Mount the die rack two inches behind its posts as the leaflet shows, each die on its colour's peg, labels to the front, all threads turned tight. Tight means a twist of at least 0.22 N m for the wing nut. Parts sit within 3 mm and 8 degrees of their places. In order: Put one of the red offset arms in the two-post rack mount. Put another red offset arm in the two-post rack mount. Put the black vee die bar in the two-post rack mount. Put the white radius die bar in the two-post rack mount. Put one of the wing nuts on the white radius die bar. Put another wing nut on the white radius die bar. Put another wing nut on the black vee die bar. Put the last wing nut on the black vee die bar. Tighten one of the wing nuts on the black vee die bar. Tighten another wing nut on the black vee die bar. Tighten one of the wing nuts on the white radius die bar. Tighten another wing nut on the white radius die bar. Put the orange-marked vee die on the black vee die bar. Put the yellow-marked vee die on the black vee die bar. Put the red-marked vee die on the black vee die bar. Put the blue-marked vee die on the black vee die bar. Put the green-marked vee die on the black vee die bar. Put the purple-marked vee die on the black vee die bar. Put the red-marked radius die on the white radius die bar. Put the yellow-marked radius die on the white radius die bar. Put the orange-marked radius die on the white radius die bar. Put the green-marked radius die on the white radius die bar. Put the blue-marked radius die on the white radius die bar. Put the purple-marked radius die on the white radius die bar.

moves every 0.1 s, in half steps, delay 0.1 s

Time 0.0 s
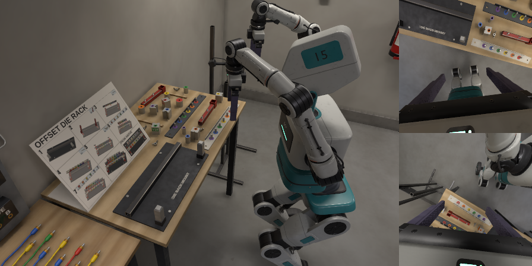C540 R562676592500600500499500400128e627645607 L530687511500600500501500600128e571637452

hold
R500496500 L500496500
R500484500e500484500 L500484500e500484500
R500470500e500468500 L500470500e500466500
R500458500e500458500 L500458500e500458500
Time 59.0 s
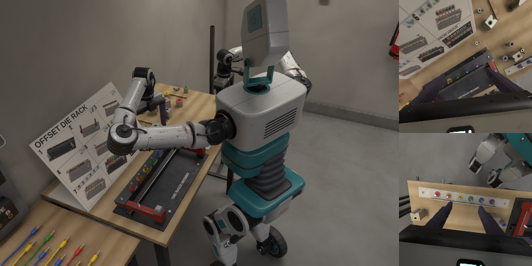C540 R525729575499600499455499411080e592663610 L444710506500600500573500568128e436658432

R500564498
R500548498502500500500
R502528500
R500512500
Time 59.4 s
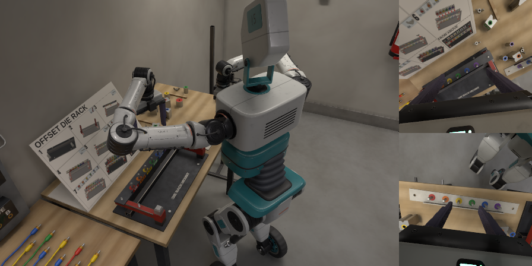C540 R525741575500600500456500410080e591668611 L444710506500600500573500568128e436658432

hold
hold
hold
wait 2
R500510500
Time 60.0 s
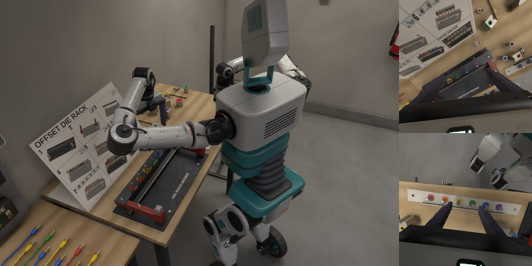C540 R525742575500600500455500411080e591668611 L444710506500600500573500568128e436658432

R500524500
R500538498
R500546500e492516499
R500540500
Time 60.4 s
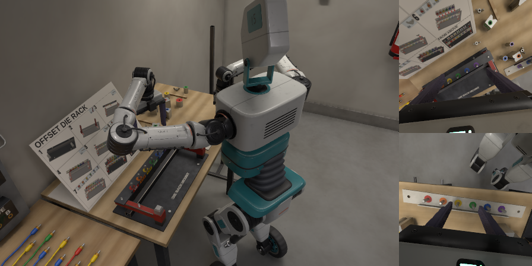C540 R525750574500600500455500411080e590672611 L444710506500600500573500568128e436658432

R498524500
R500512498
hold
hold
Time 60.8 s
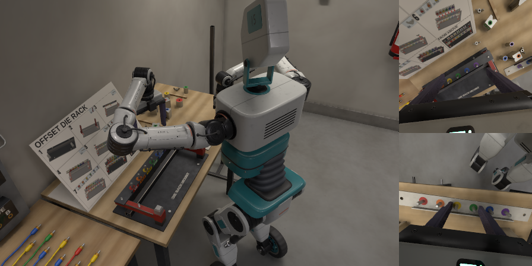C540 R525753574500600500455500411080e590673611 L444710506500600500573500568128e436658432

R500500500500500500460
R500500500500500500460
R500500500500500500460
hold
R500500500500500500460
R500500500500500500490
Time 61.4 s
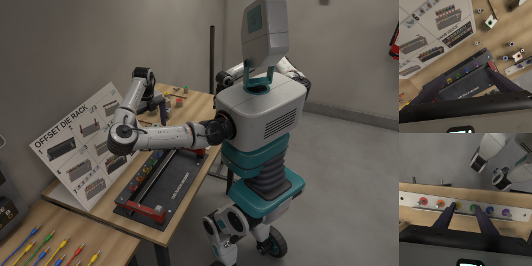C540 R525753574500600500455500411061e590673611 L444710506500600500573500568128e436658432

R500500500500500500490
R500500500500500500490
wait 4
R500486500 L486500498500494500500
R500468498 L466500495500488500500
R507438495 L439500488500478500500
R518410489 L413500484500468500500
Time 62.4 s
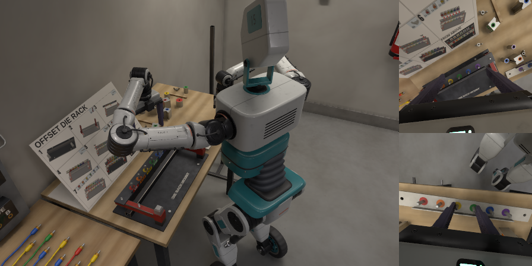C540 R525750574500600500455500411061e591670611 L438710505500600500568500573128e436660431

R522410491500510500500 L404500483500464500500
R519426495500522500500 L407500483500464500500e500498500
R512448504500540500500 L429502489500472502500
R502466514500556500500 L457500493500484502500
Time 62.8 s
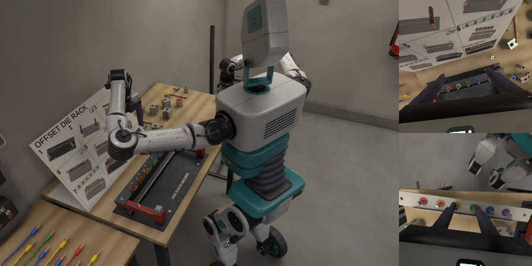C540 R530733573500600500444500417061e595663610 L418710502501600500547499588128e436661431

R497474520500566500500e511482498 L480500497500492502500
R495476519500568500500e511480498
R497474520500568502500e511480496
R497476522500568502500e511482496
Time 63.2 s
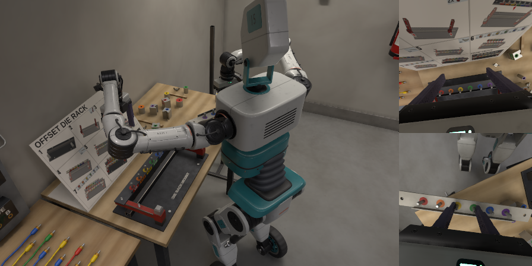C540 R529729577501600500410500457061e597659610 L415710501501600500542500591128e436660431

R493476519500570500500e505484497
R492476515500570500500e499484496
R489476508502568500500e495480495
R483478503500568500500e489480494
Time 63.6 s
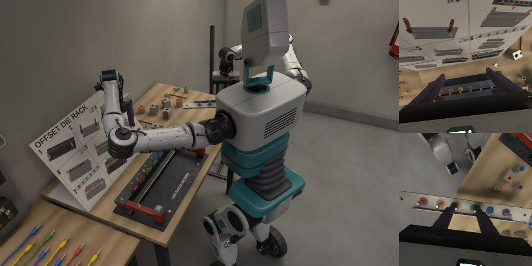C540 R528725581500600500401500512061e597656609 L415710501500600500542500591128e436660431

R478480497500570500500e481480493
R473480492500570502500e475478490
R468482483500570502500e468476487
R465484476500570500500e460478486
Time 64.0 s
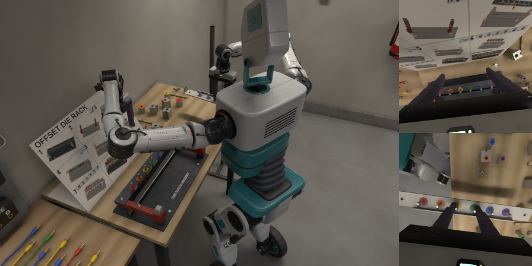C540 R523722580500600500423500564061e592651607 L415710501500600500542500591128e436660431

R460486469500570500500e452476482
R455486463500570502500e449474478
R448488455500570502500e442474473
R445490449500570500500e433474465
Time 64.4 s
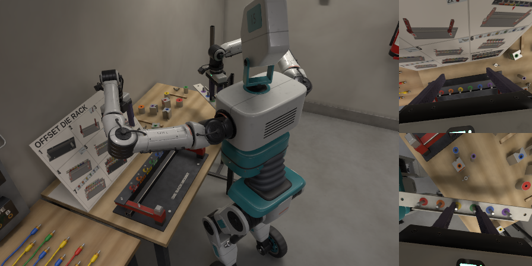C540 R513720573500600500470500595061e580646602 L415710501500600500542500591128e436660431

R440490444500570500500e429476460
R437492439500570502500e428478454
R433492435500570502500e430478446
R434492433498570502500e429482440
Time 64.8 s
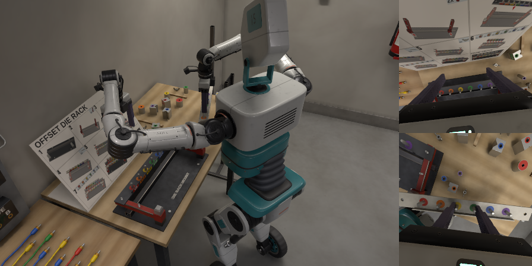C540 R499720560500600500527500596061e564641592 L415710501500600500542500591128e436660431

R434492433498570502500
R435492435500570500500
R441492440500564500500
R447492449500552502500
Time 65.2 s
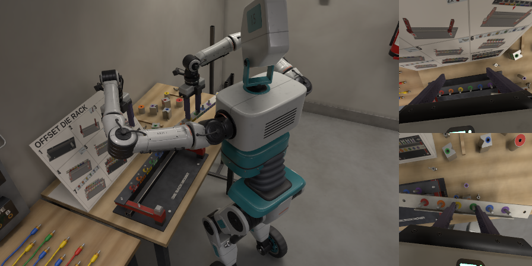C540 R485720545501600500574499567061e549639577 L415710501500600500542500591128e436660431

R463494464500536502500
R479494478500522502500e483508481
R491492493500510502500
L500498500
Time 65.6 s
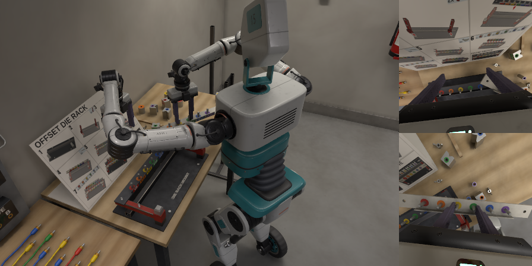C540 R477720538500600501588500547061e544640571 L415710501500600500542500591128e436660431

hold
R502494500500502500500
hold
hold
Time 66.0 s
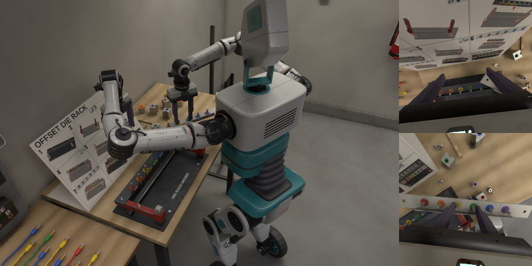C540 R477720538499600500589500545061e544640571 L414710501500600500542500591128e436660431

hold
Re496522515
Re492544527
Re492550527
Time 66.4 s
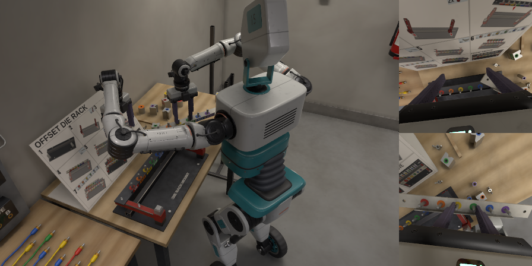C540 R477720538500600501589500545061e543645574 L414710501500600500542500591128e436660431

Re490552523
Re491554519
Re492554515
hold
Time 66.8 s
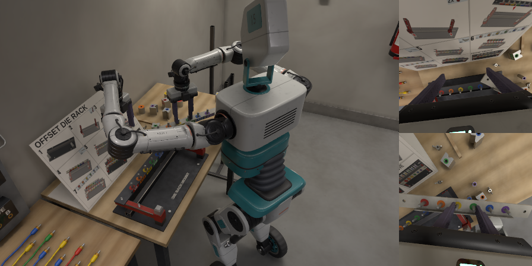C540 R477720538500600500589500545061e541658578 L414710501500600500542500591128e436660431

hold
hold
R500492498500502500500
B500500504
B500500514
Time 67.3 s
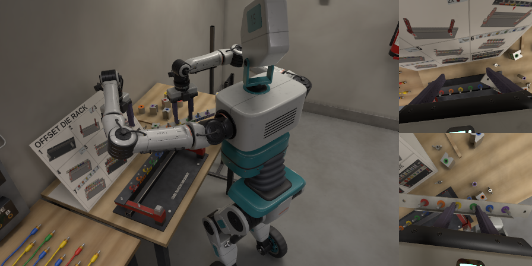C540 R477720538499600500590500544061e540658578 L414710501500600500542500591128e436660430

B500500526
L501500496 B500500538
B500500548
B500500557
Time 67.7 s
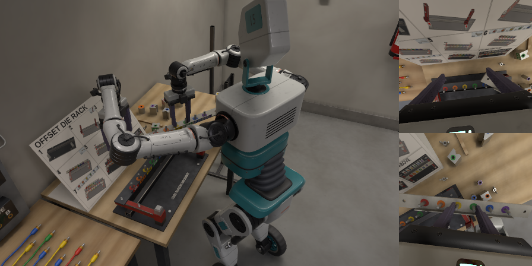C540 R473720530500600500585500552061e531658575 L414710487500600500533500594128e443661417

R500494498500498500500 L500498498 B500500564
B500500569
L500500498 B500500573
R502492498 B500500575
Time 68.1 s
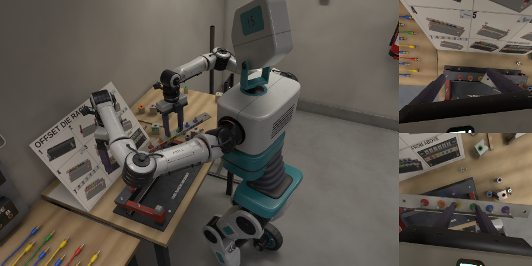C540 R466720511500600500572500569061e513658567 L417710457500600500514500599128e461661393

B500500574
B500500571
B500500566
B500500560
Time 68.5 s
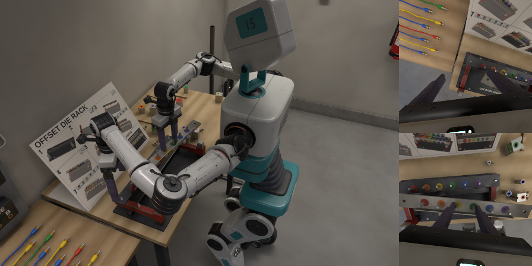C540 R464720489500600500555500584061e497658554 L428710425500600501491499600128e485661374

B500500552
R500492502 B500500542
B500500531
L500498502 B500500519
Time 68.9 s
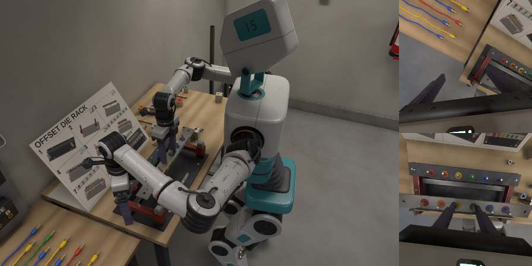C540 R465720474500600500541500591061e488658545 L439710406500600501476499597128e501661364

L499498504 B500500508
R499494504500502500500
hold
R502492500
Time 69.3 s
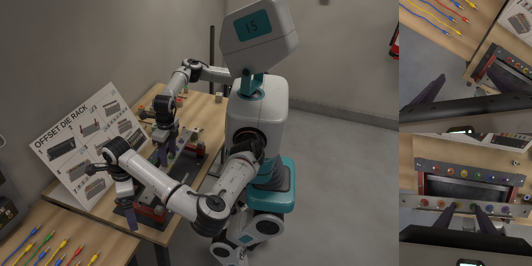C540 R465720472500600500540500592061e487658544 L441710404500600500474500597128e502660364

hold
hold
hold
R502504500
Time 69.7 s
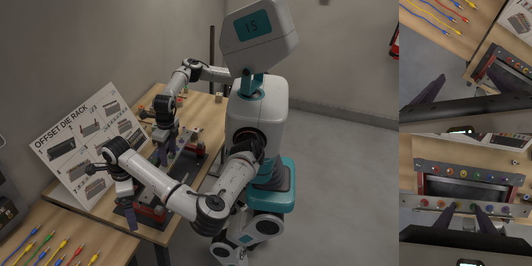C540 R465720472500600500540500592061e487658544 L441710403500600500474500597128e502660364

R504518501
R504536503
R504546503
R504538503
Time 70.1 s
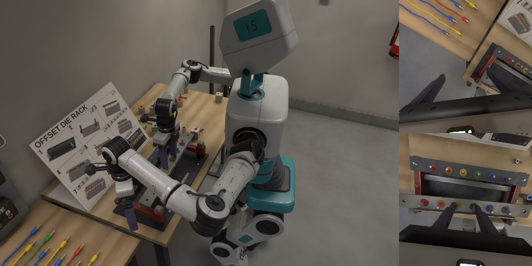C540 R465727472499600500540500592061e487662545 L441710403500600500474500597128e502660364

R504522501
R502506500
hold
hold
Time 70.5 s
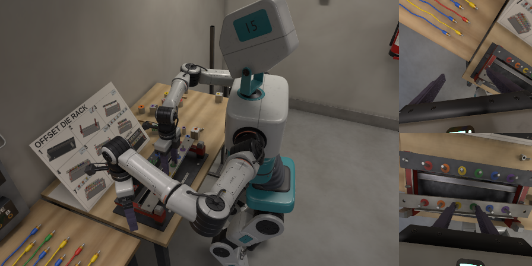C540 R466732473500600500540500592061e486664545 L441710403500600500474500597128e502660364

hold
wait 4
R491492505498500502500
R480490509496502501500
R471490516496506499500
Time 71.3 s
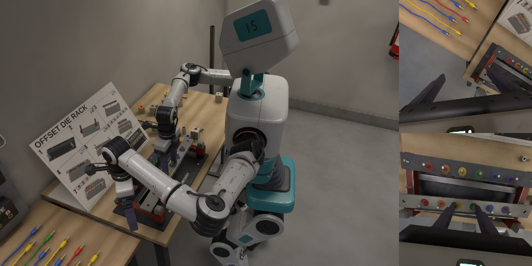C540 R464732473499600498540502591061e486664547 L441710403500600500474500597128e502660364

R467490517498506500500
R474494512498506502500
R487498506
R495504503
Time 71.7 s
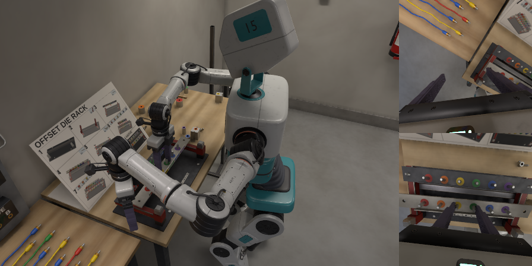C540 R458732476499600497544504590061e486665549 L441710403500600500474500597128e502660364

R498504502
R498502500
R498502498502500500500
R500504498
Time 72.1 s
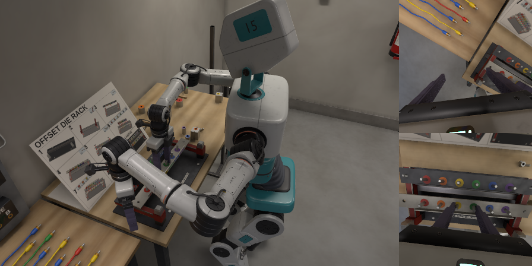C540 R458735476499600498545503589061e486666548 L441710404500600500474500597128e502660364

R502506498502498498500
R502508500
R500508500
R500502500
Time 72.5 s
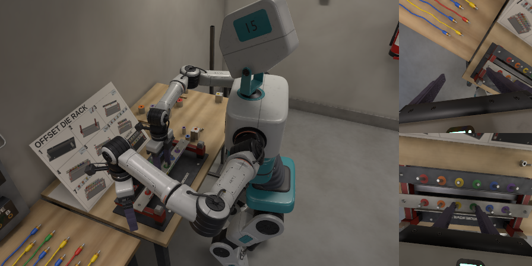C540 R458737476500600499544500590061e486668546 L441710403500600500474500597128e502660364

hold
hold
R502506500500500502513
hold
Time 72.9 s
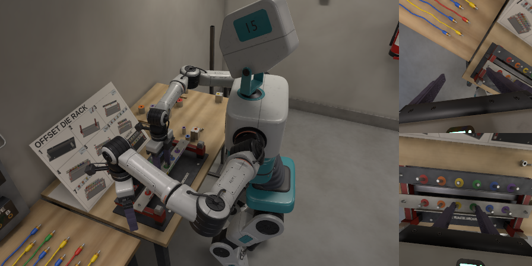C540 R458737476500600499545501589061e486668546 L441710403500600500474500597128e502660364

hold
hold
hold
R500502500
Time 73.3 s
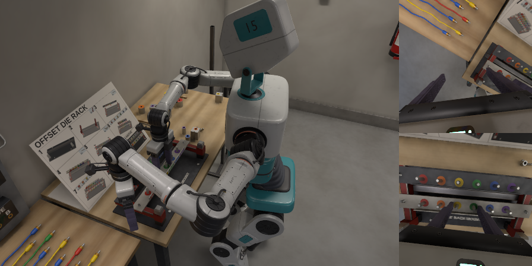C540 R458738476499600499544501590074e486668547 L441710403500600500474500597128e502660364

hold
hold
R500486500 L500500514500498500460
R500470502 L501500535500496500460
R501456506 L502500563500492500460
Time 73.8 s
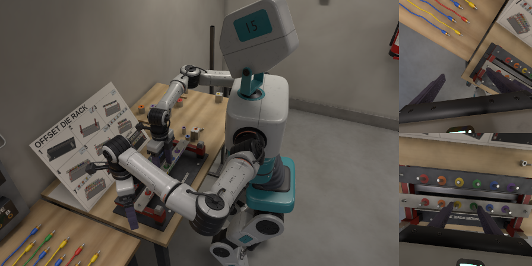C540 R458736476499600499544501590074e486667547 L441710406500600500473500596128e502660364

R506450515 L502500589500486500460
R514462539 L503500612500484500460e456446546
R524478567 L503500624500482500460
R532482590 L502502628502480500477
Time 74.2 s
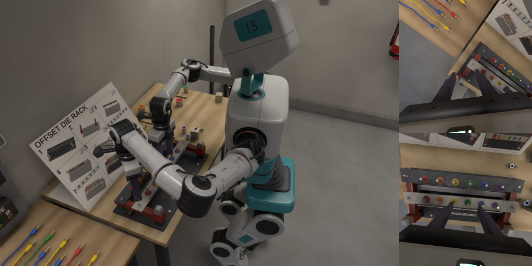C540 R460727482499600499544501590074e486662552 L441711427500600499463501593048e494651371

R540482606 L502508628502482500500
R543482614 L502512628502482500500e446458585
R542482616 L500516628502482500500e451462593
R542484616 L498520625502484500500e452474598
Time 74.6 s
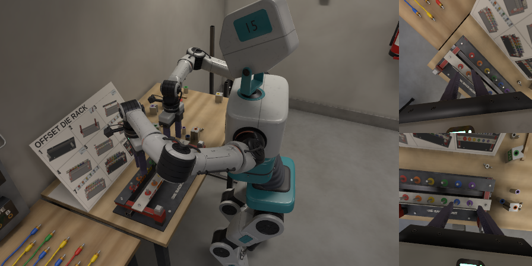C540 R470722509498600499544502590074e494660582 L442713459501600499448501586036e479639394

R544484616 L498524625504484501500e456484600
R544482616 L498528625504484503500e461492605
R542482616 L498534625502484502500e466502610
R542482616 L499538623502484500500e470512613
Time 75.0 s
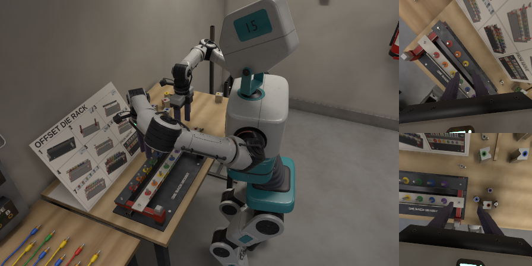C540 R479719535498600498544502590074e510661605 L442720486500600499438501578036e470637419

R542482616 L497540621502484500500e478520612
R544482616 L495542621502486502500e484530613
R544484616 L495544621502486502500e492538614
R542484616 L495544621504486503500e502542614
